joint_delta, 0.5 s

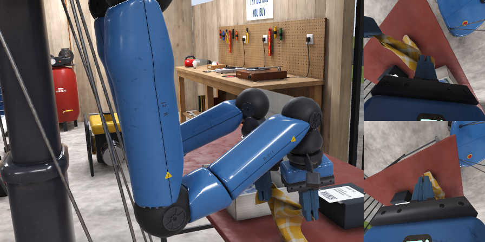R joints -10 -3 122 3 -108 -65, 427 -142 142, 17 9 -98, -96 24 -15, 4. L joints -42 4 114 -6 -112 84, 382 -24 144, 14 0 -99, -69 71 -10, 3. Torso joints 725. Base. Camera -18 -798 527, 25 94 -22, 96 -26 -5

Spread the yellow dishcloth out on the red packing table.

R439527648423470643502 L507509656353481281502 B500500500
